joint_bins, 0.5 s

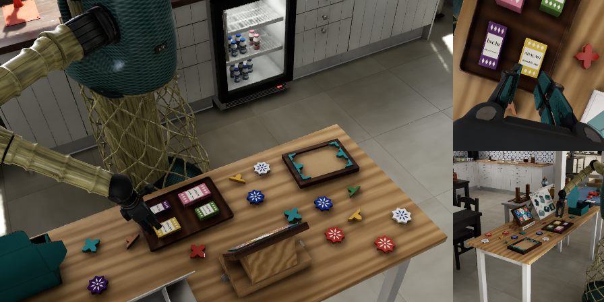R joints 124 78 22 118 -89 -43 -39, 540 -441 858, 9 27 -96, 94 -33 0, 35. Torso joints 765. Base. Camera 1426 -950 2134, -50 51 -70, 75 66 -6

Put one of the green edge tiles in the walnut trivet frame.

141 185 126 135 110 138 157 80 129 128 128 128
